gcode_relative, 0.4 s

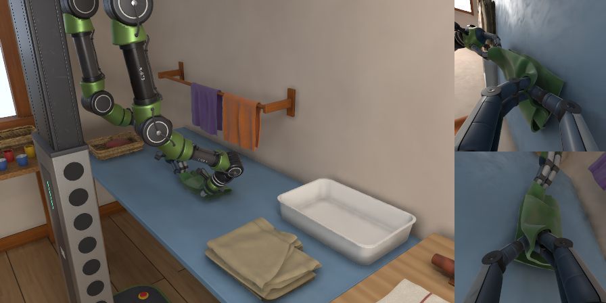R 387 -96 51, 20 82 -53, 81 16 57, 0, tips 0 -6 145, 12 3 148, -12 4 147. L 402 106 43, 7 -85 -53, -8 52 -85, 0, tips 0 3 140, 12 -5 144, -12 -5 144. Base. Camera -406 -1345 811, 54 75 -38, 80 -60 -3

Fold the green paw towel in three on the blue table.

T1 G91 G1 X1.1 Y-1.1 Z-7.8 A-1.3 B-5.7 C6.0 S0.0
T2 G91 G1 X-0.5 Y2.9 Z-6.2 A0.0 B-0.5 C-1.3 S0.0
